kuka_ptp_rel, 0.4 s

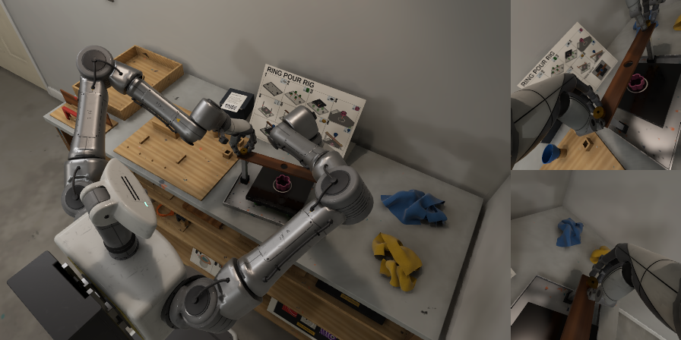R joints 113 46 -103 100 97 -101 149, 666 -191 1044, 0 0 -100, 15 -99 0, 21, tips 16 33 133, 26 71 135, 6 68 134, -11 44 62. L joints 116 65 -108 132 66 -52 84, 584 99 1043, -1 0 -100, -95 32 1, 22, tips 16 -32 134, 26 -71 136, 7 -69 135, -10 -45 61. Torso joints 646. Base. Camera -76 -501 2002, 49 41 -77, 63 -77 0

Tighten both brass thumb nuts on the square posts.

R: PTP_REL {A1 -2.67, A2 13.05, A3 0.32, A4 15.77, A5 -22.90, A6 20.76, A7 -34.54}
R: GRIP(27.9)
R: SET_thumb({thumb_x -1.1, thumb_y -2.8, thumb_z 0.3})
R: SET_index({index_x 0.0, index_y 1.6, index_z 0.1})
R: SET_middle({middle_x 0.0, middle_y 1.8, middle_z 0.0})
R: SET_ring({ring_x 0.0, ring_y -1.6, ring_z 8.1})
L: PTP_REL {A1 4.99, A2 -13.45, A3 0.83, A4 -4.49, A5 15.73, A6 -26.51, A7 42.84}
L: GRIP(30.3)
L: SET_thumb({thumb_x -0.9, thumb_y 2.0, thumb_z -0.3})
L: SET_index({index_x 0.1, index_y -0.3, index_z -0.4})
L: SET_middle({middle_x 0.0, middle_y -2.2, middle_z 0.0})
L: SET_ring({ring_x 0.2, ring_y 2.4, ring_z 8.6})
SET_torso({t1 1.0})
